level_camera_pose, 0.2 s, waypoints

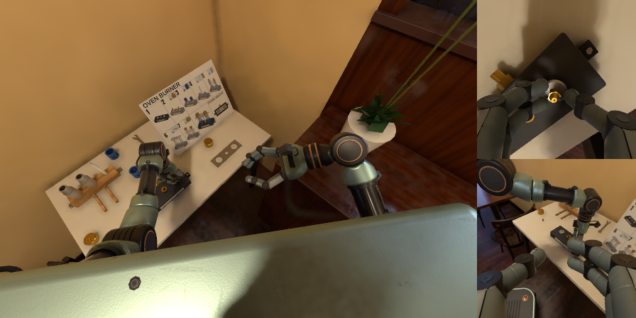R 31 472 223, -89 46 -2, -8 -11 99, 24, tips 0 -21 145, 12 20 146, -12 20 146. L -292 805 339, 0 100 0, 100 0 2, 17, tips 0 17 145, 12 -17 147, -12 -17 147. Base. Head -8 61. Camera 874, 0 88 48, 100 0 0
R508618306411546498492489599024t500500500i500500500m500500500 L427701335500600500600500502017t500500500i500500500m500500500 B500500500 E500500

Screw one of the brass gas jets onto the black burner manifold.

L427701335499600499584501553017
